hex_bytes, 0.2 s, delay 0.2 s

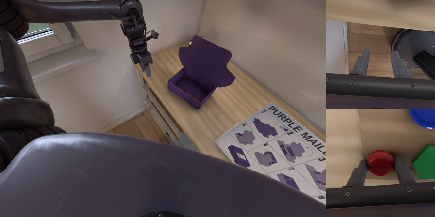R 651 607 58, 0 100 0, 61 0 -79, 51. L -86 438 443, 10 99 -3, 57 -8 -82, 40. Base. Camera 630, 0 88 47, 100 0 0

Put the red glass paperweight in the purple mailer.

8636166E88008008009197FE8067FD800800800A2E800800800
